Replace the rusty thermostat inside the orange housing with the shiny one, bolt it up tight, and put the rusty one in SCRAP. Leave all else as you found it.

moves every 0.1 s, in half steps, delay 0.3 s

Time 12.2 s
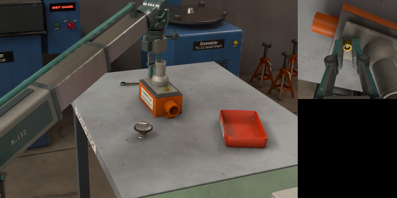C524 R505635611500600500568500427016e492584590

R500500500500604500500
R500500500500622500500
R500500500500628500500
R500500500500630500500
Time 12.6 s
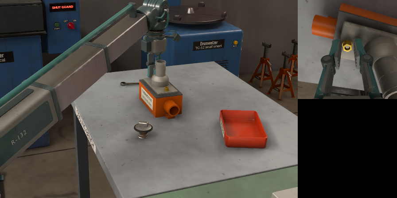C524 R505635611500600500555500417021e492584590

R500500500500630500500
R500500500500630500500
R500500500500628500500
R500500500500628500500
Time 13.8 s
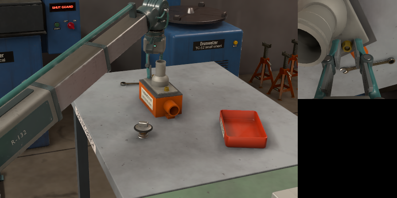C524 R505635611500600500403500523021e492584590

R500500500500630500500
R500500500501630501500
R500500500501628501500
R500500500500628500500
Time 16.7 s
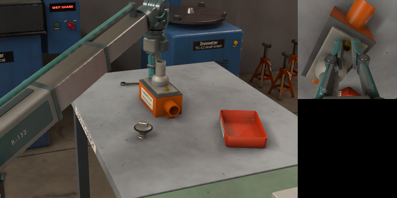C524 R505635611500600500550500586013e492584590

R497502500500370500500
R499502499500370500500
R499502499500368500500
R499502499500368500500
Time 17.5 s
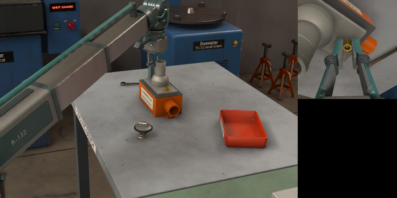C524 R505635611500600500411500546013e493584590

R499502499500370500500
R499502499500370500500
R499502499500370500500
R499502499500370500500
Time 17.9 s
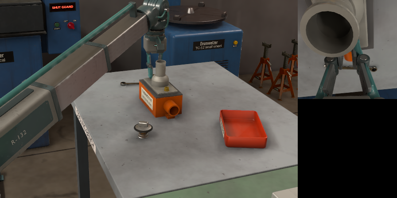C524 R505635611500600500405500468013e493584590

R499502499500370500500
R499502499500368500500
R499502499500368500500
R499502499500370500500
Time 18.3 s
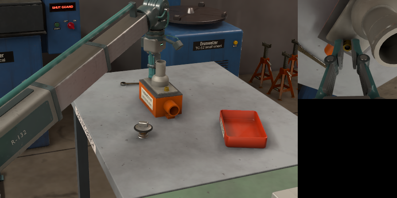C524 R505635611500600500457500410013e493584590

R499502499500370500500
R499502499500394500500
R499502499500436500500
hold
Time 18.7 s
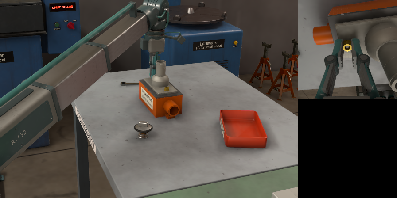C524 R505635611500600500535500406013e492584590

hold
hold
hold
R500502500500500500510
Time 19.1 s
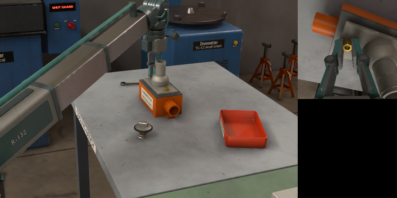C524 R505635611500600500567500426013e492584590

R500502500500500500508
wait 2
R500500500500524500500
R500498500500566500500
R500500500500604500500
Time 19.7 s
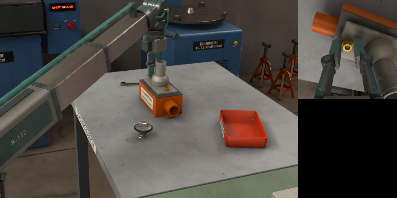C524 R505635611500600500568500426021e492584590

R500500500500622500500
R500500500500628500500
R500500500500628500500
R500500500500630500500
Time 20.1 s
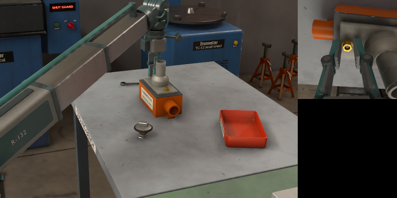C524 R505635611500600500540500408021e492584590

R500500500500630500500
R500500500500630500500
R500500500500628500500
R500500500500628500500
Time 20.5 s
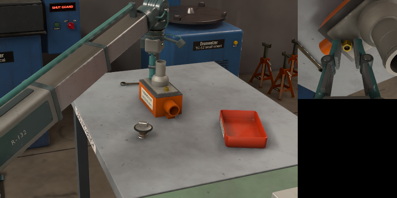C524 R505635611500600500462500408021e492584590

R500500500500628500500
R500500500500630500500
R500500500500630500500
R500500500500630500500
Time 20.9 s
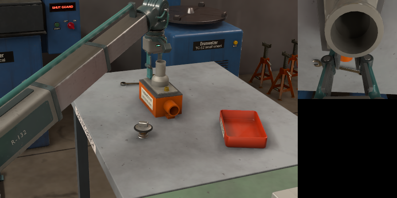C524 R505635611500600500407500463021e492584590

R500500500500628500500
R500500500500628500500
R500500500500628500500
R500500500501630501500
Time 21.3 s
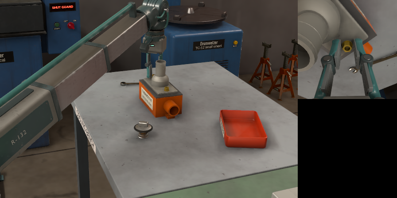C524 R505635611500600500409500542021e492584590

R500500500501630501500
R500500500500630500500
R500500500500628500500
R499500501500628500500
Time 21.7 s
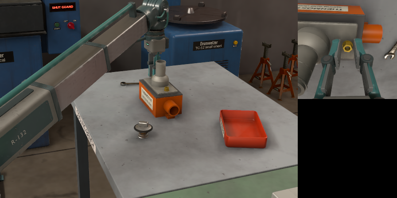C524 R505635611500600500458500591021e492584590

R500500500500628500500
R500500500500630500500
R500500500500630500500
R500500500500606500500
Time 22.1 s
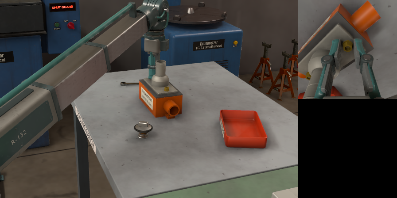C524 R505635611500600500545500589021e492584590

R500500500500562500500
hold
hold
hold
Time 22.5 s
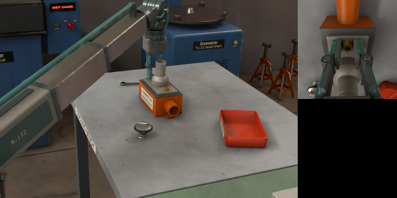C524 R505635611500600500595500532021e492584590

R500500500500500500479
hold
hold
hold
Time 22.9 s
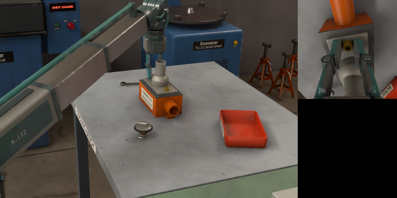C524 R505635611500600500598500522021e492584590

hold
hold
R499502499500492500500
R499502499500454500500
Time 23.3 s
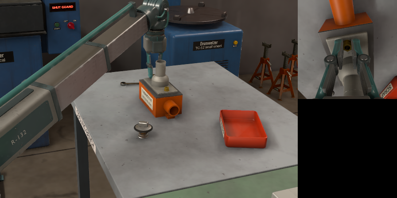C524 R505635611500600500598500521013e492584590

R499502499500412500500
R499502499500384500500
R499500499500374500500
R499500499500370500500
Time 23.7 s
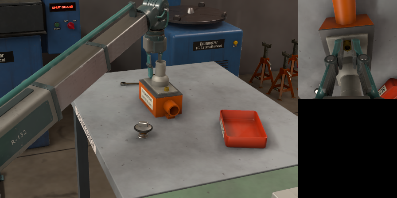C524 R505635611500600500593500536013e492584590

R499500499500370500500
R499500499500370500500
R499500499500370500500
R497500500500368500500
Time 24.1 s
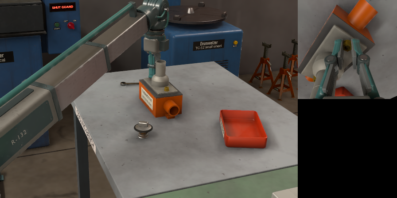C524 R505635611500600500541500591013e492584590

R497500500500368500500
R499500499500370500500
R499500499500370500500
R499500499500370500500
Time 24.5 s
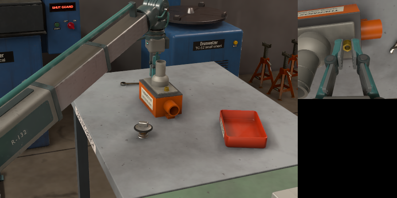C524 R505635611500600500463500593013e492584590

R499500499500370500500
R500500500500370500500
R500498500500368500500
R500498500500370500500
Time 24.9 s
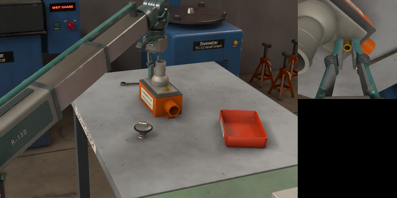C524 R505635611500600500407500538013e492584590

R500498500500370500500
R500498500500372500500
R500498500500370500500
R500498500500370500500
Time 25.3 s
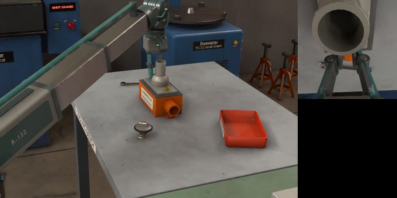C524 R505635611500600500409500459013e493584590

R500498500500370500500
R500498500500372500500
R500498500500372500500
R500498500500372500500
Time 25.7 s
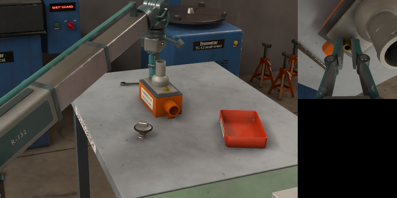C524 R505635611500600500467500406013e493584591

R500498500500378500500
R500498500500414500500
hold
hold
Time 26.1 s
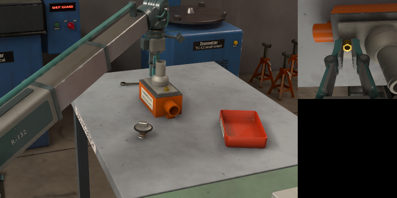C524 R505635611500600500545500411013e492583591

hold
hold
R500498500500500500510
R500498500500500500508
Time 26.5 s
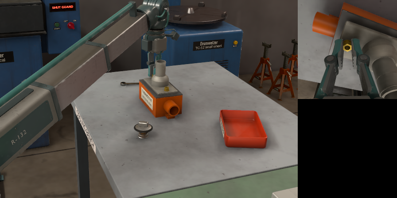C524 R505635611500600500568500426013e492583591

hold
hold
hold
hold
R500500500500524500500
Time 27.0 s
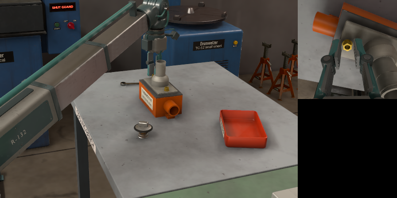C524 R505634611500600500568500426021e492583591

R500500500500566500500
R500500500500604500500
R500500500500622500500
R500500500500628500500
R500500500500630500500
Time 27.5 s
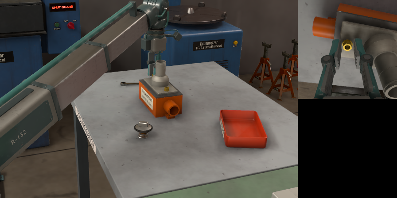C524 R505634611500600500555500417021e492583591

R500500500500630500500
R500500500500628500500
R500500500500628500500
R500500500500630500500
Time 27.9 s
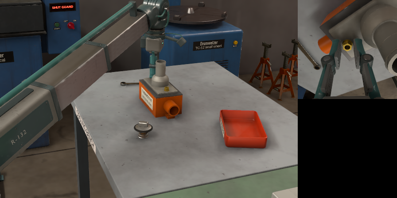C524 R505634611500600500481500402021e493583591

R500500500500630500500
R500500500500630500500
R500500500500628500500
R500500500500628500500
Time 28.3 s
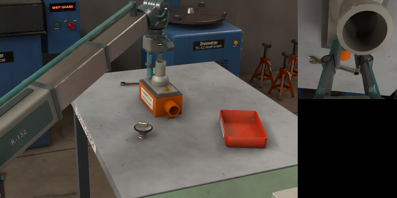C524 R505634611500600500411500455021e493583590

R500500500500628500500
R500500500500630500500
R500500500500630500500
R500500500500630500500
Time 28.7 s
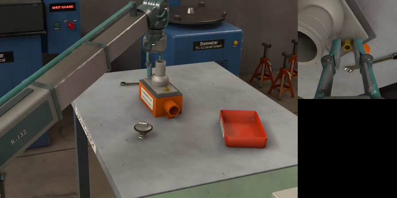C524 R505634611500600500405500532021e492583590

R500500500500628500500
R500500500500628500500
R500500500500628500500
R500500500500630500500
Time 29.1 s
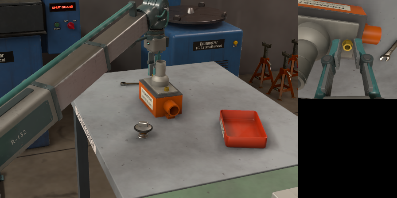C524 R505634611500600500458500591021e492583590

R500500500500630500500
R500500500500630500500
R500500500500628500500
R500500500500628500500
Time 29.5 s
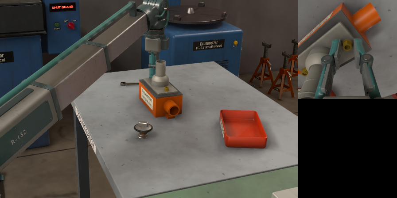C524 R505634611500600500536500593021e492583590

R500500500500604500500
R500500500500562500500
hold
hold
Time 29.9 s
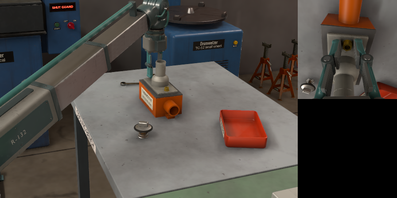C524 R505634611500600500592500539021e492583591

hold
hold
R500500500500500500479
hold
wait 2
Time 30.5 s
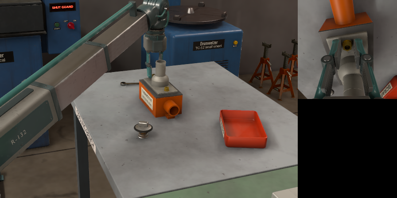C524 R505634611500600500598500522021e492583591

hold
hold
R500500500500476500500
R500500500500434500500
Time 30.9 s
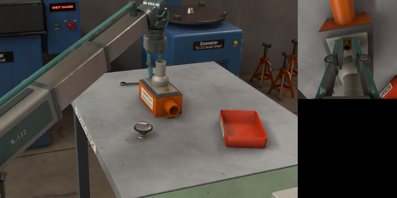C524 R505634611500600500598500522013e492583591

R500500500500396500500
R500500500501378501500
R500500500501372501500
R500500500500372500500
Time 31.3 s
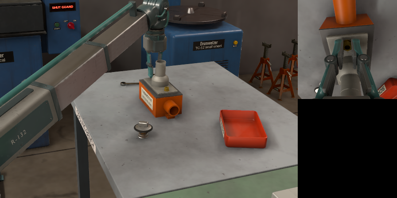C524 R505634611500600500593500537013e492583591

R500500500500370500500
R500500500500370500500
R500500500500370500500
R500500500500372500500
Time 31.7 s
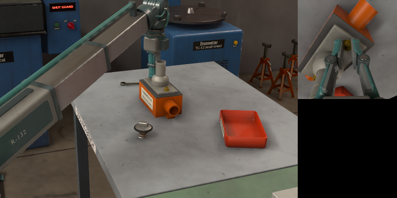C524 R505634611500600500541500591013e492583590

R500500500500372500500
R500500500500372500500
R500500500500370500500
R500500500500370500500
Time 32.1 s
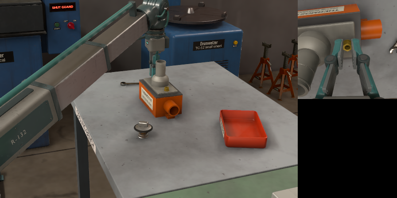C524 R505634611500600500462500593013e492583590

R500500500500370500500
R500500500500372500500
R500500500500372500500
R500500500500370500500
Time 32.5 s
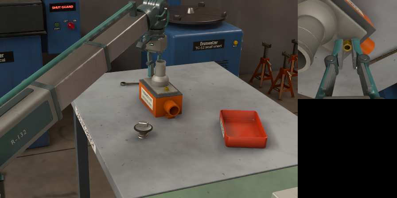C524 R505634611500600500407500537013e492583590

R500500500500370500500
R500500500500370500500
R500500500500372500500
R500500500500372500500
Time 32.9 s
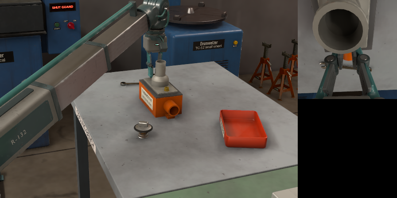C524 R505634611500600500409500459013e493583590

R500500500500372500500
R500500500500370500500
R500500500500370500500
R500500500500370500500
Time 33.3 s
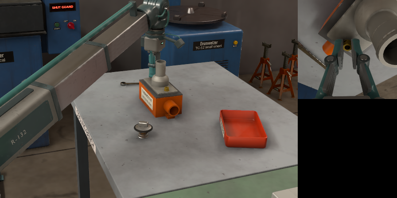C524 R505634611500600500467500406013e493583590

R500500500500394500500
R500500500500438500500
hold
hold
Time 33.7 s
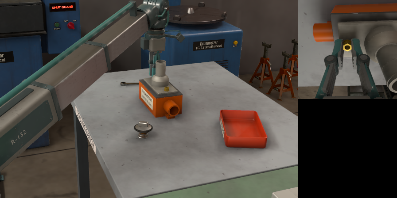C524 R505634611500600500536500407013e493583591

hold
R500500500500500500510
R500500500500500500508
hold
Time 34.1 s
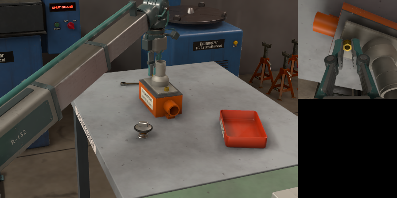C524 R505634611500600500568500426013e493583591

hold
R500500500500508500500
R500500500500544500500
R500500500500586500500
